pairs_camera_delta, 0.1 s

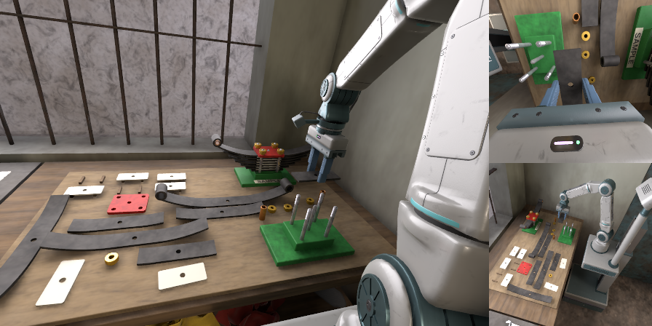R 199 28 642, -11 89 44, -28 -45 85, 44. Base. Camera 462, 11 -89 -44

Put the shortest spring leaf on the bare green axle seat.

position x=-9 y=+16 z=-50 rotation rx=+0.0 ry=+0.3 rz=+0.2 grip=-12 | base forward=+0 left=+0 turn_left=+0.0
